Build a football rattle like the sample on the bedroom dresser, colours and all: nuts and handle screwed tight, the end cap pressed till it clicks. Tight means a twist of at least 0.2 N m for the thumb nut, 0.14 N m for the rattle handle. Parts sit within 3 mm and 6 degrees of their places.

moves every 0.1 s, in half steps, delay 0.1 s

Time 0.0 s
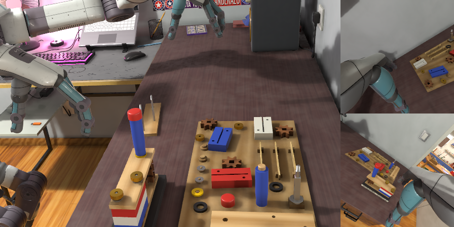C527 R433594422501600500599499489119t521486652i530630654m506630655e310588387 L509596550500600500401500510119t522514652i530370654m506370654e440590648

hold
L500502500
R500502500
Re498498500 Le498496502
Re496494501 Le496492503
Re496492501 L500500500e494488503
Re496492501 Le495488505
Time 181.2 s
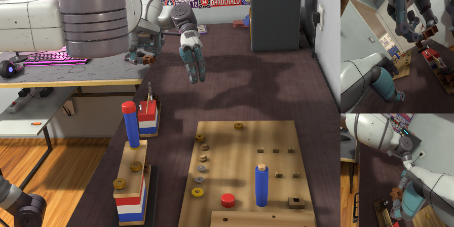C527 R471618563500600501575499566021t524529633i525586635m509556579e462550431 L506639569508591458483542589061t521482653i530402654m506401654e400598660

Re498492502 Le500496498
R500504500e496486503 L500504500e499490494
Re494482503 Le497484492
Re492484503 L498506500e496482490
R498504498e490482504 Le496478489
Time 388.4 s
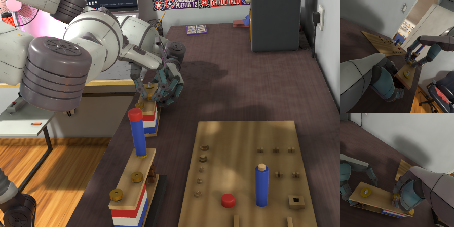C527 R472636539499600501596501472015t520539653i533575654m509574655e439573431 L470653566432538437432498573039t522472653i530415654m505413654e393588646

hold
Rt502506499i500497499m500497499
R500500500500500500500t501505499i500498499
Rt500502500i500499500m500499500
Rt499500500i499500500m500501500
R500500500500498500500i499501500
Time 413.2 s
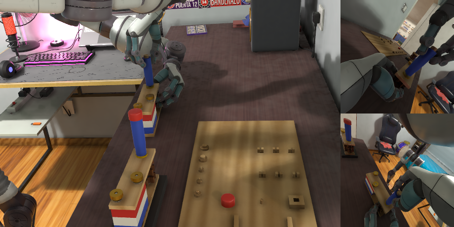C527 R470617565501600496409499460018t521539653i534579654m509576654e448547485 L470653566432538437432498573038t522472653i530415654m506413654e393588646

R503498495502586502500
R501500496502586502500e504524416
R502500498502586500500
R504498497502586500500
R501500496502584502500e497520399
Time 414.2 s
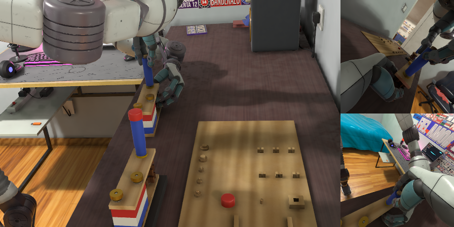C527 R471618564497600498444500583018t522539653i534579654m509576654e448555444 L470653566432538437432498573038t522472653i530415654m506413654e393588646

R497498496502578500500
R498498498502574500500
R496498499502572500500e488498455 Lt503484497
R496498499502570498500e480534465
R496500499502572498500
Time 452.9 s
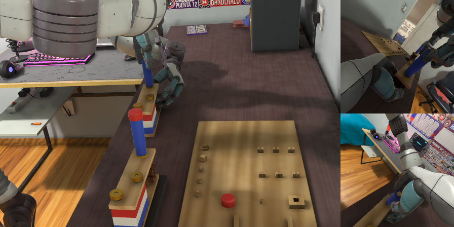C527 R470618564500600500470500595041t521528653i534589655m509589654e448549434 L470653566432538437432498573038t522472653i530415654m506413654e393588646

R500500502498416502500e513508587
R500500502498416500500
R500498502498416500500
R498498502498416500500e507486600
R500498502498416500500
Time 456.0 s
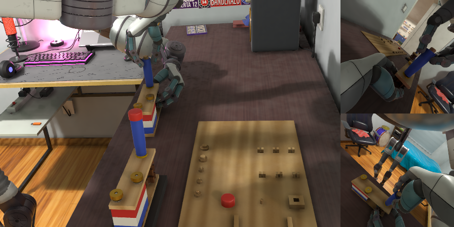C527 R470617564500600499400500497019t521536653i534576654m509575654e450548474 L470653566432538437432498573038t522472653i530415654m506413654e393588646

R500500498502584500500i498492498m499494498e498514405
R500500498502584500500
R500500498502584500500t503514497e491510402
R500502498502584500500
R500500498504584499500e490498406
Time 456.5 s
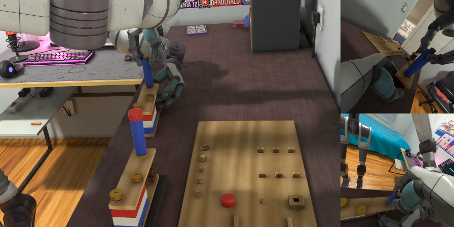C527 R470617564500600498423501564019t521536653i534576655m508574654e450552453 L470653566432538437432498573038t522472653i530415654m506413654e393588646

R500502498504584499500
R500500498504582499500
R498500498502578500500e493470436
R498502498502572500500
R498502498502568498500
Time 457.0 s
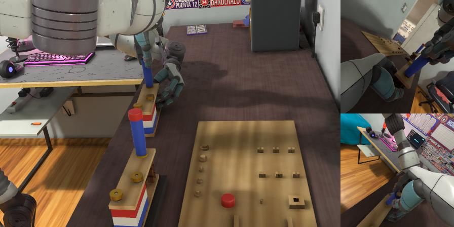C527 R470617564500600499482501598019t521536653i534576655m508574654e448548434 L470653566432538437432498573038t522472653i530415654m506413654e393588646

R498502498502568498500e493490469
R498502498500568498500
R498502498500568500500
R500502500500568498500
R498502500500572498500
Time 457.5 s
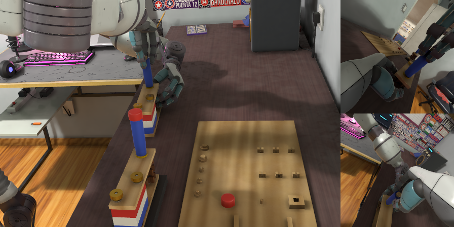C527 R470617564499600500539501592019t521536653i534576655m508574654e447545427 L470653566432538437432498573038t522472653i530415654m506413654e393588646

R498502500500578498500
R498502500498582498500e501542540
R498502502498584498500
R498502502495584497500
R498502502496584499500e507532578
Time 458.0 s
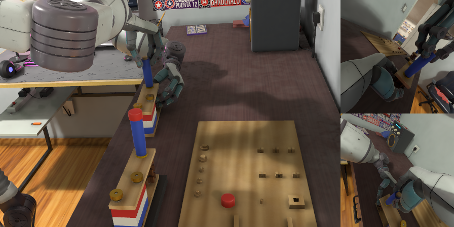C527 R470617564499600501588500547019t521536653i534576655m508574654e446555433 L470653566432538437432498573038t522472653i530415654m506413654e393588646

R498502502496584499500i499491497m500496499
R498502502496582499500
R498500502496560499500e500524571
R498500502496530499500
hold
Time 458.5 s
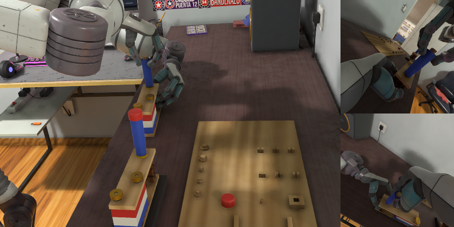C527 R470617564499600501599501487018t521536653i534576654m508574654e446564451 L470653566432538437432498573038t522472653i530415654m506413654e393588646

hold
hold
Rt503510498i499494499m500497499
R500502500498498500500t501502500i500499500m500499500
R500502500500492500500t500499500i500501500m500501500
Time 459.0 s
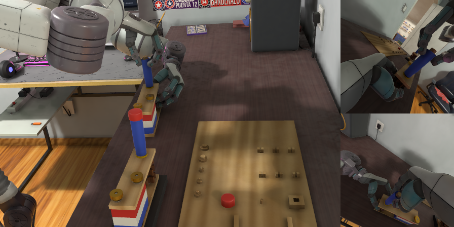C527 R470617564500600500599500485019t521536653i535576655m508574654e446564453 L470653566432538437432498573038t521472653i530415654m506413654e393588646

R500502500500484500500
R500502498500472500500t500499500i500501500m500501500
R500500498500462500500i500501500m500502500
R500500498500444502500t500496500i500504500m500504500e500472441
R500500500502428502500t500493500i499509500m500511500
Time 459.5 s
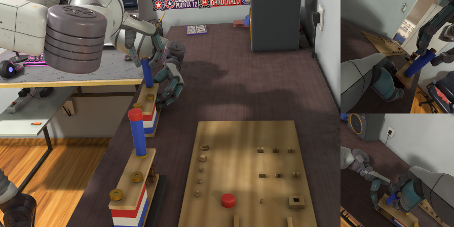C527 R470618564500600499600500507023t521534653i535578655m508577654e446562448 L470653566432538437432498573038t522472653i530415654m506413654e393588646

R502498498502418502500t500492500i499510500m500514500e497462421
R502500498502416502500t501496500m501509500
R502498498504416501500e495460436
R502500498505418503500m501499500
R502498498505420503500m500499500
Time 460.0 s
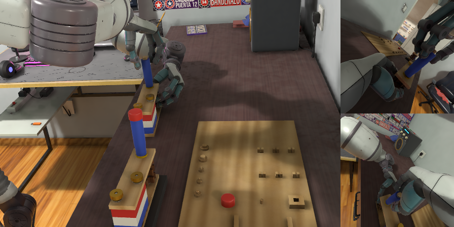C527 R469618564501600498571501570042t521527653i534588655m509589654e446553432 L470653566432538437432498573038t522472653i530415654m506413654e393588646

R502498500503422504500
R502500500502428502500e511442496
R504498501502432502500
R504498499502436502500
R502498500503436504500
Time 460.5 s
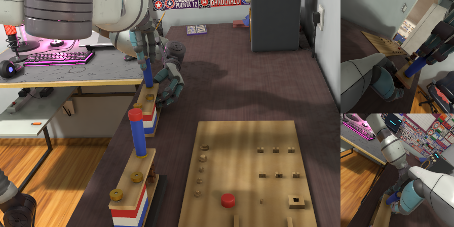C527 R470618564501600499515501599041t521527653i534588655m509588654e448540429 L470653566432538437432498573038t522472653i530415654m506413654e393588646

R500500500501436504500e498546523
R500500502501432504500
R500502502500424502500
R502500502500418502500
R499500504498416502500e510518582
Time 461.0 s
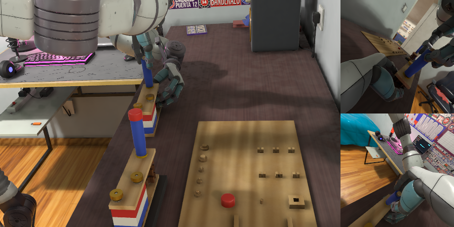C527 R470618564501600500457500590041t521527653i534588655m509588654e448549435 L470653566432538437432498573038t522472653i530415654m506413654e393588646

R499500504498416502500
R500498502498416500500e512494595
R500500502498416500500
R500498502498416500500e507482600
R498500502496416501500
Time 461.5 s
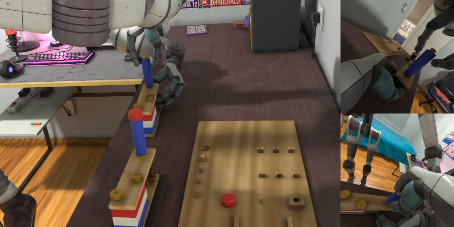C527 R470617564500600501408500539041t521527653i534588655m509588654e450551456 L470653566432538437432498573038t522472653i530415654m506413654e393588646

R498500500496416501500
R498500500498426500500e499480579
R498500500498442498500
R500498500498464498500
hold
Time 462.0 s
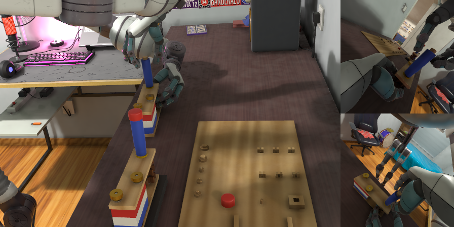C527 R470617564500600501402500479041t521527653i534588655m509588654e450547475 L470653566432538437432498573038t522472653i530415654m506413654e393588646

R500500500
R502500500498500498500
hold
hold
Rt500501500i500499500
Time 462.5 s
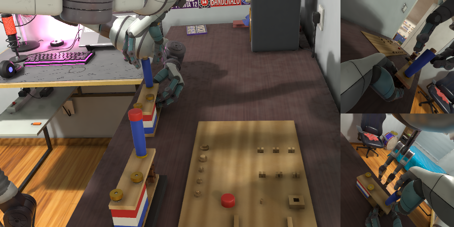C527 R470618564500600500403500476041t521527653i534588655m509588654e450547477 L470653566432538437432498573038t522472653i530415654m506413654e393588646

Rt500504500i500495500m500497500
R502498500t500505500i500494500m500495500
Rt500505500i500494500
R502500500500502500500t500505500i500494500m500495500
Rt500504500i500494500m500495500 Lt503484497
Rt500504500i500494500
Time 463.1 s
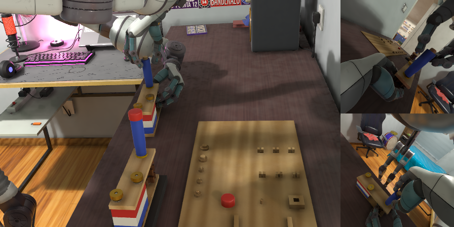C527 R470617564500600500403500476029t522533653i534581655m509583654e450547477 L470653566432538437432498573038t522472653i530415654m506413654e393588646

R500498500500502500500t500504500i500499500m500495500
Rt500501500m500495500
R500500500500508500500t500499500m500495500
R500500500500520500500t500504499i499495499m500499500
R500502498500544500500t501512497i499492498m500498498
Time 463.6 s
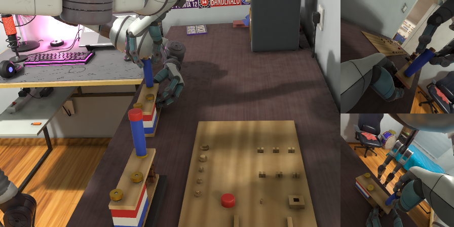C527 R470617564500600500402500481023t522535654i534579655m509576655e450547477 L470653566432538437432498573038t522472653i530415654m506413654e393588646

R500500498500566500500t501518495i499490497m500496497e503514437
R500500498500578500500t502519495i499490497m499493497
R502500498502580500500t503520494i498489497m499492497e499512413
R500500500502582502500t504520494i498488497
R500500500502582502500m500492497e494510406
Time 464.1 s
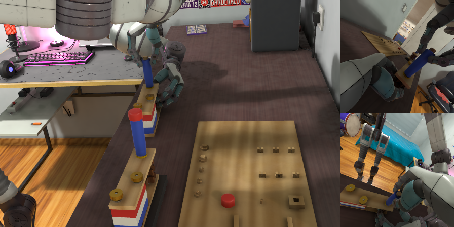C527 R470617564501600499407501538018t520538653i534577655m509576654e450550462 L470653566432538437432498573038t522472653i530415654m506413654e393588646

R498500498502582502500t505520494i498488496
R500500498502582500500
R500500498502582500500e489490413
R500500498502580500500
R498500498504578497500
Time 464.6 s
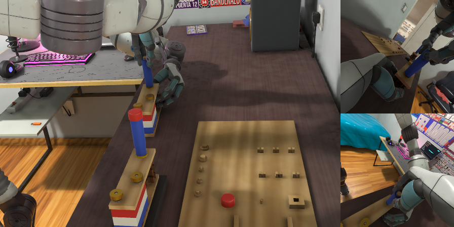C527 R470617564499600498454501589018t520538653i535576655m509576654e449550441 L470653566432538437432498573038t522472653i530415654m506413654e393588646

R498500500502576498500e495460444
R498500500502572500500 Lt501484497i500510498m499506499
R498500500502566500500e495478470
R498502498502564498500
R498500498500566498500
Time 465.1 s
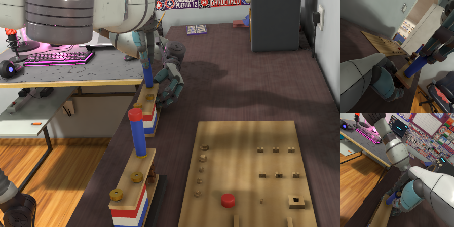C527 R470618564499600499509501600018t520538653i535576655m509576654e448542429 L470653566432538437432498573038t522472653i530415654m506412655e393588646

R498500500500568498500
R498500502500572498500t506521493
R498500502500576498500
R500500502498570498500
R500500502498556498500
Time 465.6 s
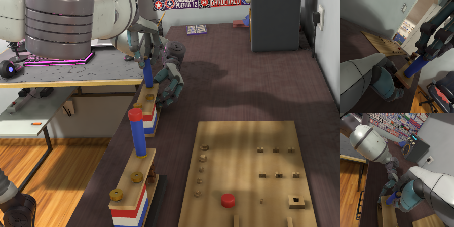C527 R470618564498600501569500573018t521538653i535577655m509576654e446548428 L470653566432538437432498573038t521472653i530415654m505412655e393588646

R498500500498548498500e503518532
R498500500498546498500
R498500500498546498500
R498500502498544498500
R498500502496544499500e506514546
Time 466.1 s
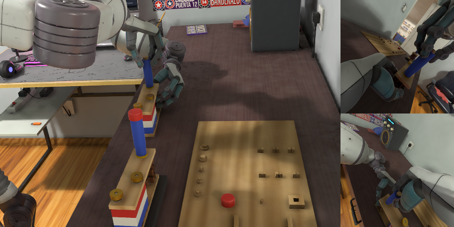C527 R470618563499600502592500539017t520539653i535576655m509576654e446555435 L470653566432538438432498573038t521472653i530415654m505412655e393588645

R500500502496546501500t508520494i497488496
R500500502496546501500
R500500500498546500500e502516550 Lt503484497m501508497
R498500500498546498500t510520494
R498500500498548498500
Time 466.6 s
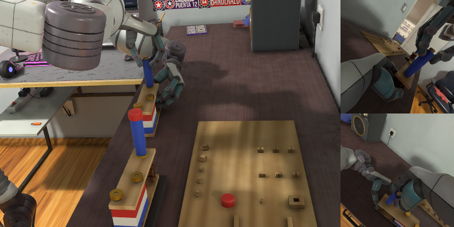C527 R470618564499600502600501502017t518539653i535576654m509577654e447559445 L470653566431538438432498574038t521471653i530415654m506411656e394588645

R500500502496548501500
R500500502496548501500t512520494e499514555
R500500502496546501500e507490554
R498500500498546500500e513464553
R500500500498546500500t512521494m499490496e515452552
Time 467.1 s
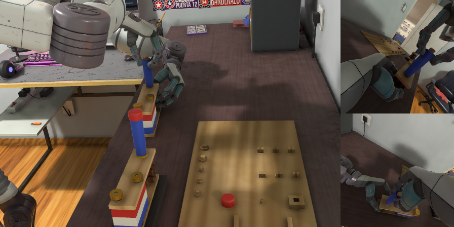C527 R470618564499600501593501464017t521539653i535574654m509578654e447563457 L470653566431538438432498574038t521471653i530415654m506411656e394588645

R500500500498546500500e515450550
R500502498498532500500t504520494i497493498m499488496
Rt499518494m500488495
Rt495515495i499496499
hold
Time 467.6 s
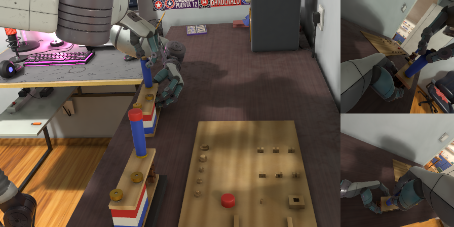C527 R470618564500600501581501442011t531543652i533570653m509577654e449555466 L470653566431538438432499574038t522471653i530415654m506412655e393588646

Rt494515495i499497499
Rt496509497i499498499m499494497
Rt500501500i499500500m500499500
Rt501500500i500501500m500501500
Rt500499500i500501500
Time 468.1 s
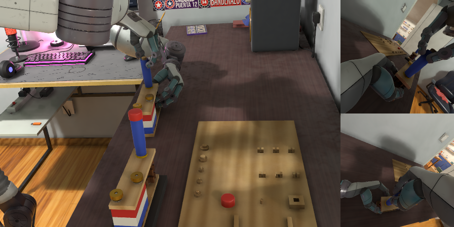C527 R470618564500600501581500442013t531541653i533571653m509578654e449555466 L470653566432538438432499573038t522472653i530415654m506412655e393588646

Ri500501500m500501500
Rt499499500i500501500m500501500
Rt499496500i500504500m500505500
Rt494490500i500513500m500508500
Rt490486500i500518500m500509500
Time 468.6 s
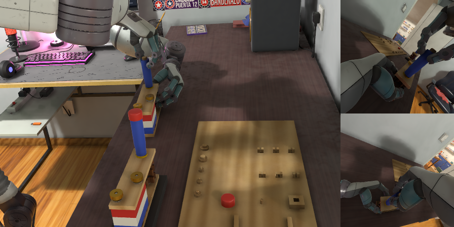C527 R470618564500600501581500442020t531538653i533575654m509582654e449555466 L470653566432538437432498573038t522472653i530415654m506412655e393588646

R500500500t491490500i500516500m500505500
Rt495496500i500506500
Ri501499501
hold
hold
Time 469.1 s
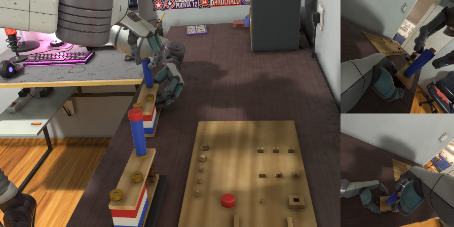C527 R470618564500600501581501442042t522527653i534590654m509588654e449555466 L470653566432538437432498573038t522472653i530415654m506413655e393588646

Ri500499500
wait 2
R500500498500466500500e514438477
R500500498500432500500e519414446
R501496494500414500500e511436421
R497502496500412502500
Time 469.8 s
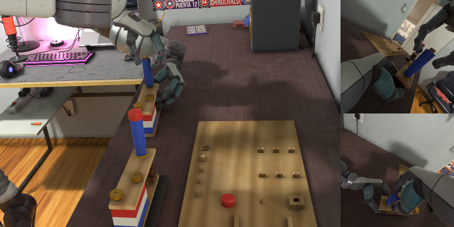C527 R470618564500600500595500467041t522527653i534588655m509588654e451545462 L470653566432538437432499573038t522472653i530415654m506412655e393588646

R499500496502410502500
R502498500502410502500e495468410
R500500500504410501500
R500498500504416501500e492468426
R502498498504446501500
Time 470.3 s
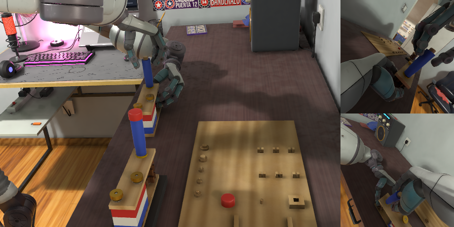C527 R470618564500600498591501542041t522527653i534588655m509588654e451538442 L470653566432538437432498573038t522472653i530415654m506413655e393588646

hold
R498500500502496502500
hold
hold
hold
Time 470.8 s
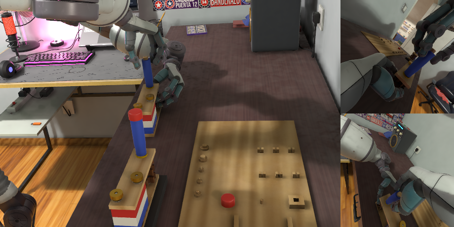C527 R470618563499600500583501556041t522527653i534588655m509588654e450535436 L470653566432538437432498573038t522472653i530415654m506413655e393588646

hold
R502500500t499501500i500498500m500499500
R504500499t499504500i500495500m500496500
Ri500495500
R502500500500502500500t500504500i500495500m500496500
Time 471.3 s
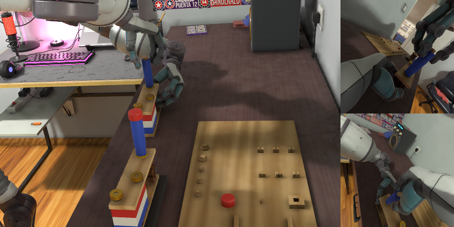C527 R470618563499600500583501556036t521529653i534585655m509586654e450535436 L470653566432538437432498573038t522472653i530415654m506413655e393588646

Rt500504500i500495500m500496500
Ri500495500m500496500
R500500500500502500500t500504500i500495500m500496500
Rt500504500i500495500m500496500
Rt500504500i500495500m500496500
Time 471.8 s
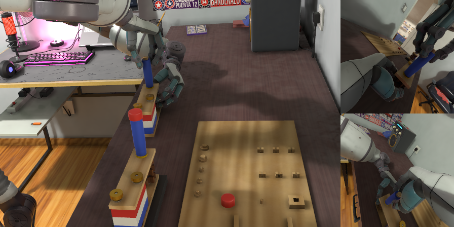C527 R470618563499600500584501555025t521534653i534578655m509580654e450536436 L470653566432538437432498573038t522472653i530415654m506413655e393588646

R500500500500502500500t500499500i500499500m500496500
R500500500500508500500m500495500
R500502500500516500500m500495500
R500502500500526500500t500501500i499498499m500501500
R498500500500534500500t501509499i499494499m500499499e505510528
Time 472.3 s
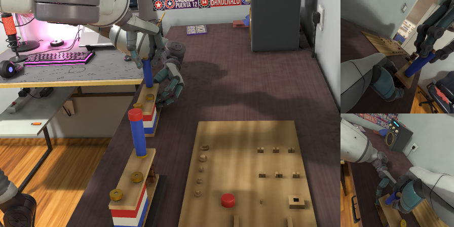C527 R470618563499600500588501548022t521533653i534577655m509574655e450537437 L470653566432538437432498573038t522472653i530415654m506413655e393588646

R498500502500538500500t502517496i499491497m500496497
R500500502498538498500t503523493i498488496m499491496
R500500500498538500500t503521494
R500500500498538500500t505521494i498488496m499490496e502508538
R500500500498538500500 Lt502484497m500508497
